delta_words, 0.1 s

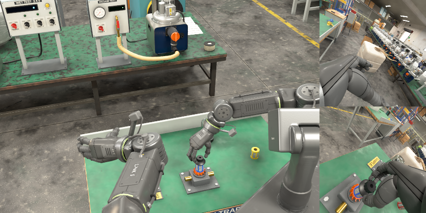R 120 937 1001, 2 100 1, -90 2 -43, 34, tips 12 16 104, 20 62 105, 5 63 105, -8 34 55, -18 33 50. L -181 612 748, -27 34 90, 95 -8 32, 81, tips 13 10 103, 18 -89 104, 3 -89 105, -11 -90 102, -24 -88 86. Base. Camera 1058, -2 57 82, 100 3 0

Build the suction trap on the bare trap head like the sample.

R left 2 up 1 near 1 tipnear 1 ccw 35 tipleft 1 open 1t500500500m500500500r500500499l500500500 L right 0 tipaway 0 B500500500
